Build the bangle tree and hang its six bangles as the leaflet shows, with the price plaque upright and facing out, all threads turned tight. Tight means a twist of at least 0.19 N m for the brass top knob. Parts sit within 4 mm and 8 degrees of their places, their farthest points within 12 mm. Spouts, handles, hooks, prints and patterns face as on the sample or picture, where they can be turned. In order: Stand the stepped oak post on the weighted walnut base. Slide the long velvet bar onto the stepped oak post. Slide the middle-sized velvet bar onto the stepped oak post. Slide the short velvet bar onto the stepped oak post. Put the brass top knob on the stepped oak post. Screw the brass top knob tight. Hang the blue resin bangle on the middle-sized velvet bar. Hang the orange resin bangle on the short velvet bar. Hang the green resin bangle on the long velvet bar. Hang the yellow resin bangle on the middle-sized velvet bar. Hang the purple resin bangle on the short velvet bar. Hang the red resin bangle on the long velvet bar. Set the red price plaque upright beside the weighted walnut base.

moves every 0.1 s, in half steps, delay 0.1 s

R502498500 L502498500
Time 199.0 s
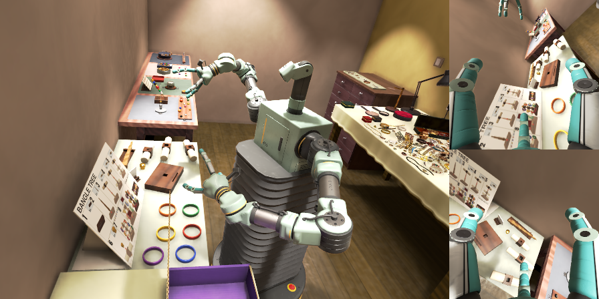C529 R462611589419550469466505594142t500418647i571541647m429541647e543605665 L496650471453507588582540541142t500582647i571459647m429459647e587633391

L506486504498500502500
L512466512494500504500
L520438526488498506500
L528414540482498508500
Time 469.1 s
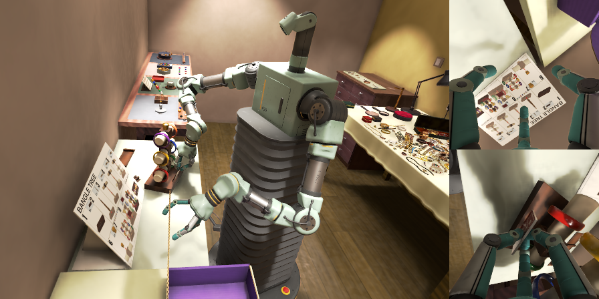C529 R466698545471596505406471517000t500491647i506504646m495504646e467615605 L478684434428565475514478404103t500560647i552470647m448470647e587665436

Ri480479481m521475478
hold
hold
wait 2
R504496498
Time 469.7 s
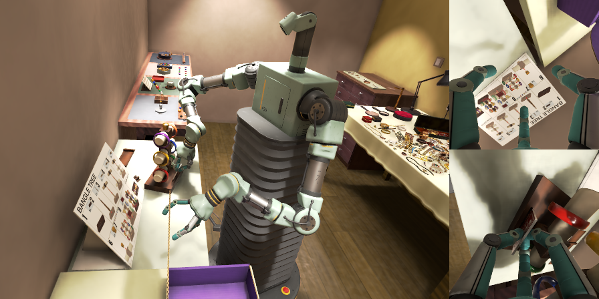C529 R465700546469595506407469518000t500491647i506504646m495504646e468616605 L478684434428565475514478404103t500560647i552470647m448470647e587665437

Ri481479481m520474478
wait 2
R500500500498500498500
R500504500496498498500
R498508502496498496500
R498508502496496496500
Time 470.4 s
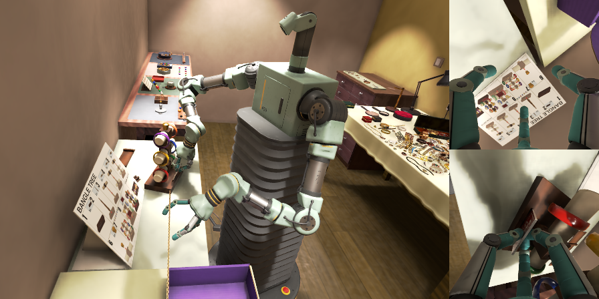C529 R465700546470595505406470518000t500491647i506504646m495504646e468616605 L478684434428565475514478404103t500560647i552470647m448470647e587665437

R498508502
R500508502498498498500
R502508500
R502508500
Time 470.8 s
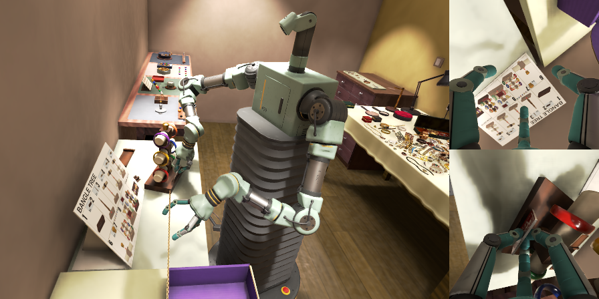C529 R464702546472596503405472517000t500491647i506504646m495504646e468616606 L478684434428565475514478404103t500560647i552470647m448470647e587665437

R502506498
R502506500
R502508500
Ri482478482m520475479
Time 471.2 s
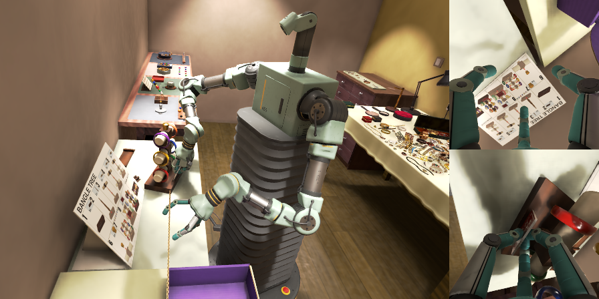C529 R464703546472596503406472517000t500491647i506504646m495504646e469617606 L478684434428565475514478404103t500560647i552470647m448470647e587665437

R498506502
R494508502
R490508504
R488508504
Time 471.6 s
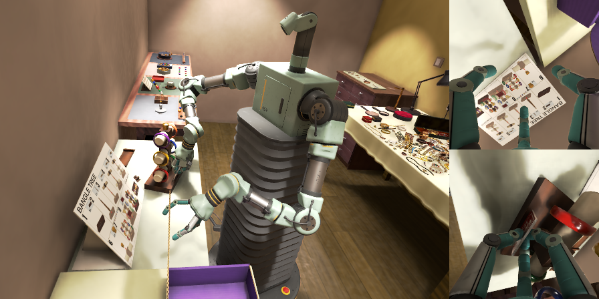C529 R464703546472596502405472517000t500491647i506504646m495504646e469617606 L478684434428565475514478404103t500560647i552470647m448470647e587665436

R486510506
R488508502
R490510502
R494512500
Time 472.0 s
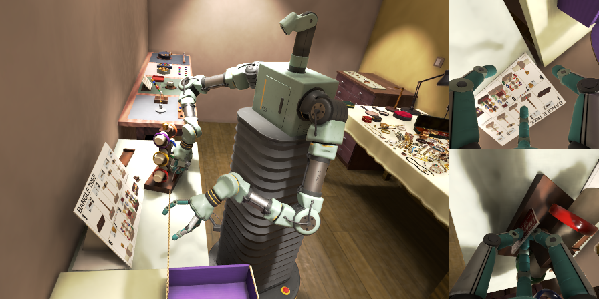C529 R462704546473596502405473517000t500491646i506504646m494504647e469616607 L478684434428565475514478404103t500560647i552470647m448470647e587665436

R496512500
Rt500526483i471482473m531481471
hold
hold
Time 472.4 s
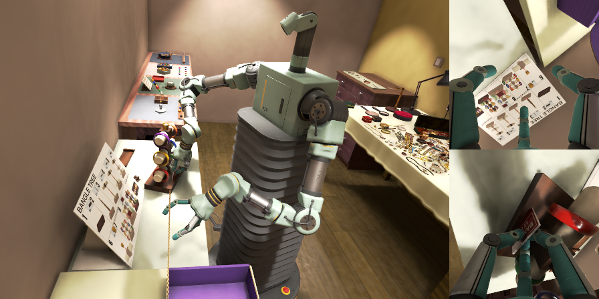C529 R461705547472596502405472517000t500492646i505506646m495505647e469617607 L478684434428565475514478404103t500560647i552470647m448470647e587665436

hold
R500502500
R500496500
R500492498
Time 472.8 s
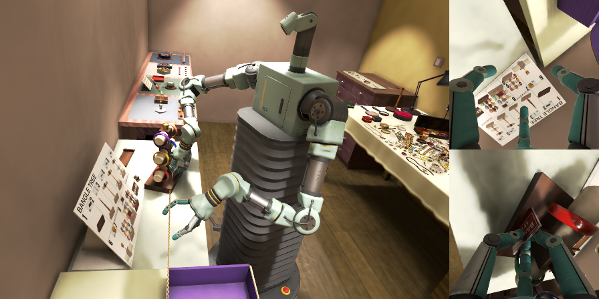C529 R461705547472596502405472517000t500492645i505506646m495506647e469616607 L478684434428565475514478404103t500560647i552470647m448470647e587665436

R502488498
R504484498
R508482500
R512480498
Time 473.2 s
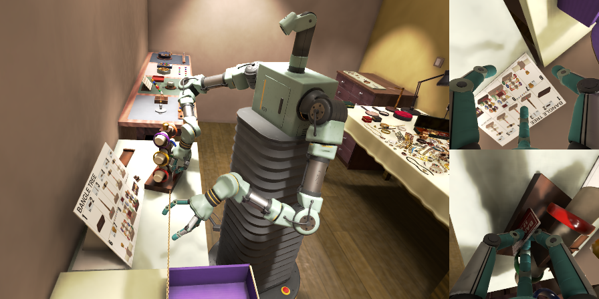C529 R461703546473596503405473517000t500492646i505506646m495506647e469616607 L478684434428565475514478404103t500560647i552470647m448470647e587665437

R514480498
R516482498
R516482498
hold
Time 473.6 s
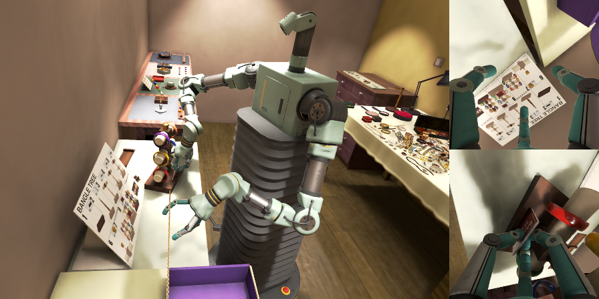C529 R463700546472596503405472517000t500492646i505505646m495505647e468615607 L478684434428565475514478404103t500560647i552470647m448470647e587665437

R508492498
hold
hold
hold
R504502500502500506500
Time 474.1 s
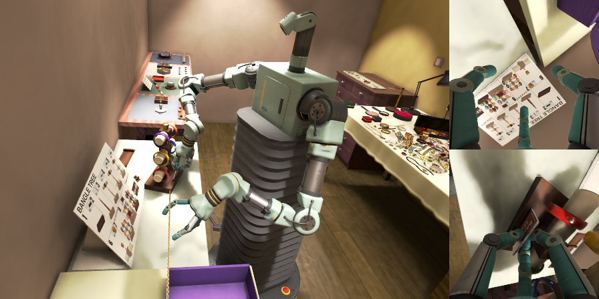C529 R464699546472596503405472517000t500492646i506505646m495505647e468615607 L478684434428565475514478404103t500560647i552470647m448470647e587665437

R506506500504500512500
R508510500506500516500
R508510498506500516500
R506510498506500516500e498520474
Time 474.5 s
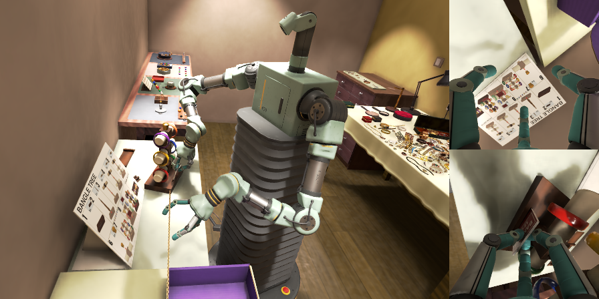C529 R465701546467594504407467516000t500492646i506505646m495505647e469617606 L478684434428565475514478404103t500560647i552470647m448470647e587665437

R506510498506500512500
R504508500504500508500
R502508500
R502508502
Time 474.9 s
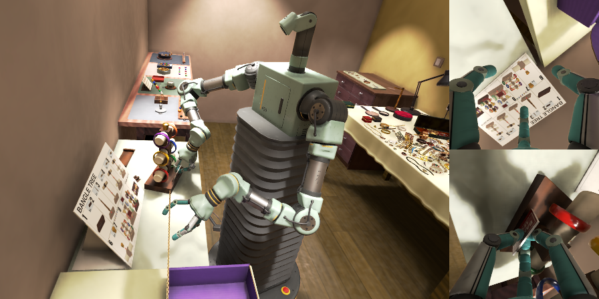C529 R465703546460592507410460515000t500492646i506505646m495505647e468620602 L478684434428565475514478404103t500560647i552470647m448470647e587665437

R502508500
hold
hold
R496504502500500494500
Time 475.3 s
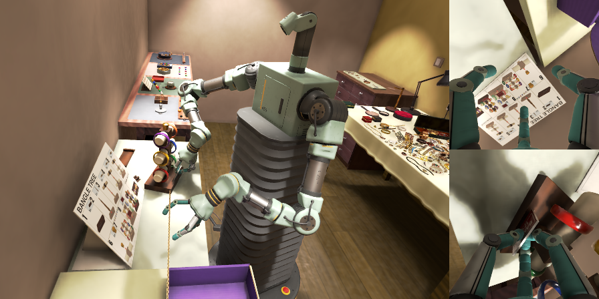C529 R465704546460591507410459515000t500492646i506505646m495505646e469621602 L478684434428565475514478404103t500560647i552470647m448470647e587665437

R490504504498500490500
R486504506498500486500
R484504506496500484500
R482506506498500482500
